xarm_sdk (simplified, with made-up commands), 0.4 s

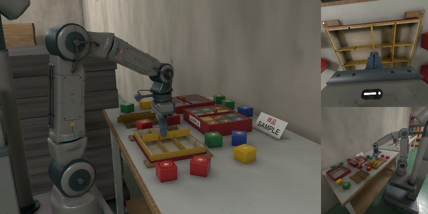R 415 75 58, 1 1 -100, 19 98 1, 2. Base. Camera -89 -847 453, 46 85 -27, 88 -48 -3
arm.set_servo_cartesian([415.2, 74.8, 57.9, 179.3, 0.2, 169.0])
arm.set_gripper_position(15)
base.move(0.0, 0.0, 0.0)

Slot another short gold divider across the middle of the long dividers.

arm.set_servo_cartesian([415.6, 75.6, 53.2, 179.5, 0.3, 169.0])
arm.set_gripper_position(0)
